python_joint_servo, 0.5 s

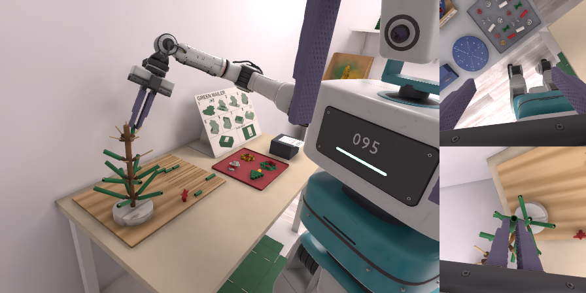R joints 99 93 -81 91 -78 84 -94, 444 -539 271, 43 18 -89, -90 0 -43, 11. L joints 158 22 -118 83 150 -104 52, 352 121 502, 0 0 -100, 0 -100 0, 128. Torso joints 377. Base. Camera 544 249 581, -41 -80 -43, -91 42 8
right.servo_j([1.735, 1.631, -1.409, 1.580, -1.370, 1.459, -1.642])
right.gripper.move(0.011)
left.servo_j([2.764, 0.383, -2.062, 1.441, 2.613, -1.816, 0.904])
left.gripper.move(0.128)
torso.move(0.377)
base.move(0.000, 0.000, 0.000)

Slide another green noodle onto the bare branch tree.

right.servo_j([1.723, 1.636, -1.417, 1.608, -1.367, 1.434, -1.621])
right.gripper.move(0.000)
